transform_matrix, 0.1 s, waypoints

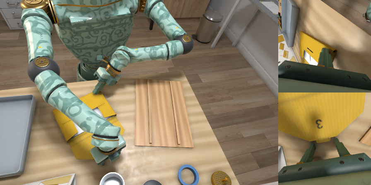R 700 -159 793, 4 2 -100, -18 98 1, 60. L 399 -119 812, 12 -67 -73, -12 72 -68, 0. Base. Camera 877 -203 1479, -48 33 -81, 43 90 11
right matrix: -0.982 -0.184 0.036 0.700 -0.183 0.983 0.018 -0.159 -0.039 0.011 -0.999 0.793; gripper: 0.060
left matrix: -0.986 -0.119 0.120 0.399 -0.169 0.722 -0.671 -0.119 -0.007 -0.681 -0.732 0.812; gripper: 0.000
base: 0.000 0.000 0.000

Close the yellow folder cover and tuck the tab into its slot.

right matrix: -0.982 -0.185 0.031 0.697 -0.185 0.983 0.018 -0.160 -0.034 0.012 -0.999 0.791; gripper: 0.050
left matrix: -0.986 -0.125 0.110 0.399 -0.166 0.739 -0.653 -0.119 0.000 -0.662 -0.749 0.802
base: 0.000 0.000 0.001
